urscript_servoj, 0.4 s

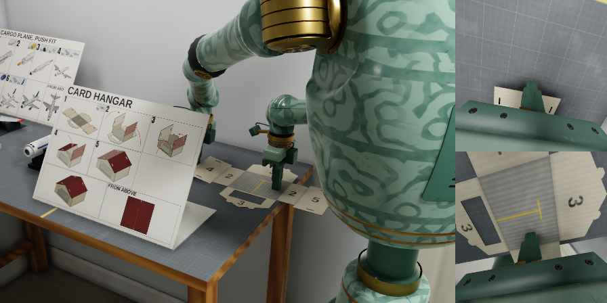R joints 39 -15 -63 51 56 -99 42, 387 93 833, 0 1 -100, 71 -71 -1, 0. L joints 70 16 -117 34 114 -60 -97, 566 273 837, 8 8 -99, 71 -71 0, 0. Torso joints 455. Base. Camera -691 570 1460, 87 -27 -41, -28 -96 3
servoj([0.6823, -0.2590, -1.0929, 0.8902, 0.9849, -1.7205, 0.7324]) # right
rq_move(255) # right
servoj([1.2272, 0.2830, -2.0390, 0.5972, 1.9969, -1.0443, -1.6846]) # left
rq_move(255) # left
set_torso([0.455])
set_base([0.000, 0.000, 0.0000])

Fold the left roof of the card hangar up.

servoj([0.6830, -0.2619, -1.0967, 0.8719, 0.9781, -1.6977, 0.7197]) # right
servoj([1.2188, 0.2706, -2.0278, 0.5612, 2.0079, -1.0525, -1.7089]) # left
set_base([0.000, 0.000, 0.0003])
